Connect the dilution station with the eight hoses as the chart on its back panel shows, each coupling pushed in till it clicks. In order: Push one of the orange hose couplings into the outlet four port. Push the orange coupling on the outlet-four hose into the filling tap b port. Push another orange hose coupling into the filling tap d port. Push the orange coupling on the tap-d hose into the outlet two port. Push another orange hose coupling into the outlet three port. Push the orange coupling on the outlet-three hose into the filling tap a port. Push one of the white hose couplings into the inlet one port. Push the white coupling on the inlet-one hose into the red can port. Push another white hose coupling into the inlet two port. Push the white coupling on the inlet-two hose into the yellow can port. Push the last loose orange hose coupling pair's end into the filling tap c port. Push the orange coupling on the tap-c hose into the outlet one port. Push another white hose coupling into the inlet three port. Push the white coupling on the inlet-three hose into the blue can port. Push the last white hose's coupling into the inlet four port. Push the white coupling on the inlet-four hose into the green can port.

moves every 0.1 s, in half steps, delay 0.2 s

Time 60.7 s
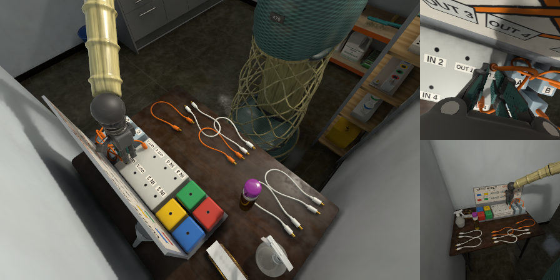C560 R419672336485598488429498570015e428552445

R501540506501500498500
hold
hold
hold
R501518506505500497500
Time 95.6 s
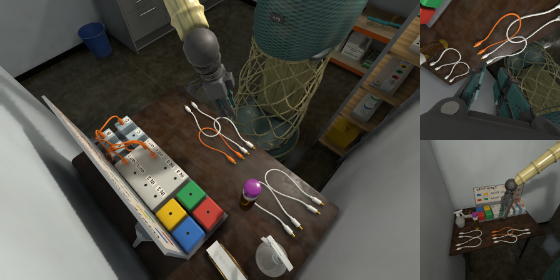C560 R515641358533594496514500599027e449515445

R607526430492536478500e517546434
R598532422491534480500e532540428
R579538407491532480500e529554426
R564542395491532483500e532560425
R554544387490532484500e546552424
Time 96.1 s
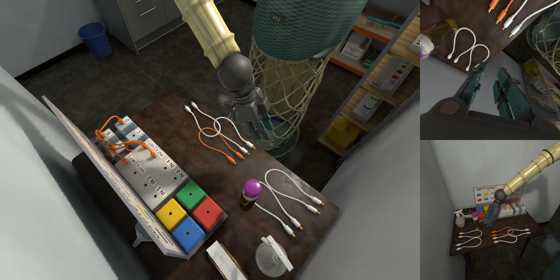C560 R541649338545587479543499590027e456527426

R553546386490530484500e557546425
R553546386488528486500e564548426
R550546386487528487500e567550428
R551544385486526489500e577550429
R549550391488524490500e582552433
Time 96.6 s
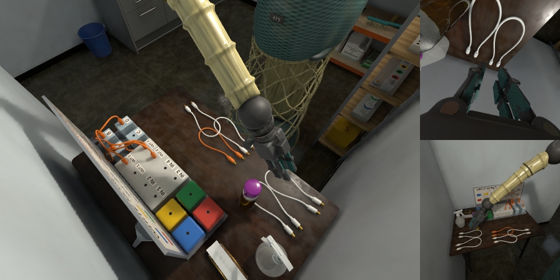C560 R555661307548578460565498576027e470542406

R543572411489522491500e587554436
R531590435489520494500
R516582464493514497500
R506560489
R500532500
